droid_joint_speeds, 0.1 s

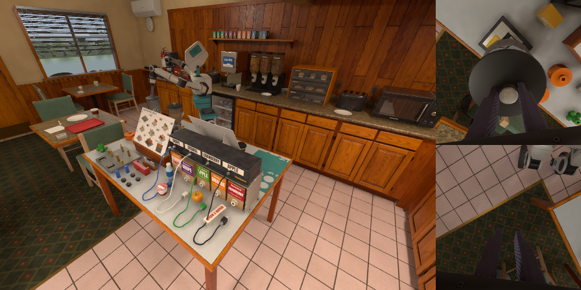R joints 139 54 -106 104 -57 107 -130, 377 -272 397, 0 0 -100, 0 100 0, 22. L joints 116 37 -92 71 -82 100 -145, 573 258 381, 21 0 -98, 1 100 0, 31. Torso joints 389. Base. Camera 384 2155 900, -21 -83 -52, -97 24 1

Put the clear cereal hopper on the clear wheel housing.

[0.00, 0.00, 0.00, 0.00, 0.00, 0.00, 0.00, 0.83, 0.02, -0.01, 0.01, -0.02, 0.00, 0.01, 0.00, 0.84, -0.001, 0.000, 0.000, 0.00]
